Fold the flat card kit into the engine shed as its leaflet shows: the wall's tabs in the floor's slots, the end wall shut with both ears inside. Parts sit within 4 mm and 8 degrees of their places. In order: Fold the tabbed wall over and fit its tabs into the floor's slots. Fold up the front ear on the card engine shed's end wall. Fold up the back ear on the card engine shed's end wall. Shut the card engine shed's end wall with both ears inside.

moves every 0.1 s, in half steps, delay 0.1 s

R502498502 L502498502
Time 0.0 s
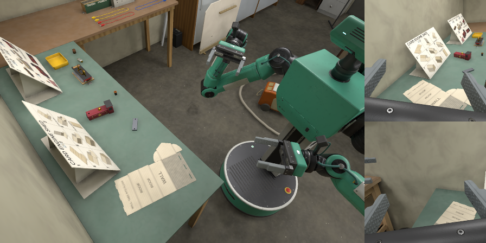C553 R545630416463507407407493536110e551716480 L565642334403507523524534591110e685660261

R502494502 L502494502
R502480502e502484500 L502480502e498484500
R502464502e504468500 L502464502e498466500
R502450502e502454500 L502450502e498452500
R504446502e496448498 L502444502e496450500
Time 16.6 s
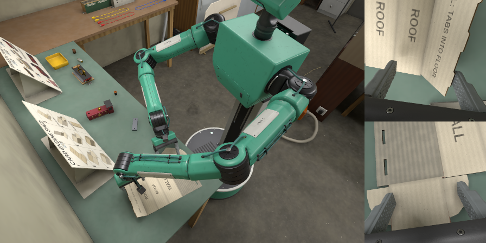C553 R498740374530581449413500450090e458682491 L459731338499600503413501451081e544640321

L536496519489502513500e524466480
L534500517493500511500
L527498514497500508500
L509484505498500504500
L485468491498500504476
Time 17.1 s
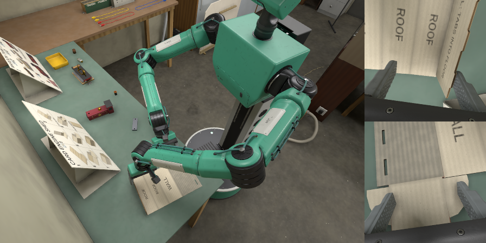C553 R498740374530581449413500450090e458682491 L467729343488599493413486453080e551631316

L457468472498500504500
L437482454498500504460e474512521
L426496443498500502472
L424506441498500500465
L433520448500500500500
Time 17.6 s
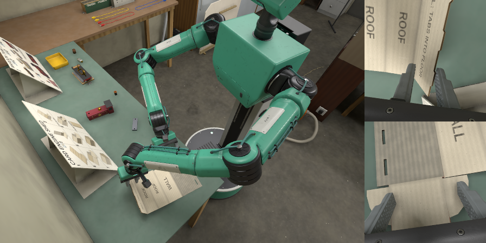C553 R498740374530581449413500450090e458682491 L454724333485598492413483453018e545635321

L444532457
L469548473
L491556489e482540524
L500540496
hold
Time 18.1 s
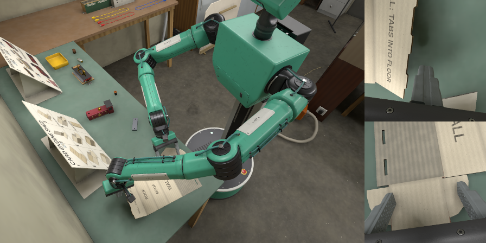C553 R498740374530581449413500450090e458682491 L444734325485599492413483453000e539645327

hold
hold
L502500500
hold
L508502501
L522502504500498500500
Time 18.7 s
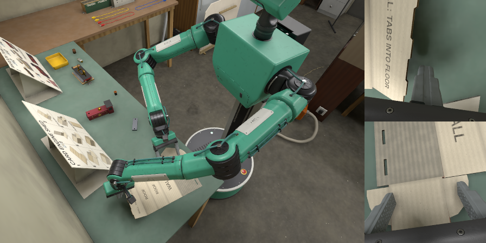C553 R498740374530581449413500450090e458683491 L444736325484598492413482453000e539645328

L531494507
L529476509500498500500
L527460514
L532448517
Re506508495 L536444521502500498500e524452478
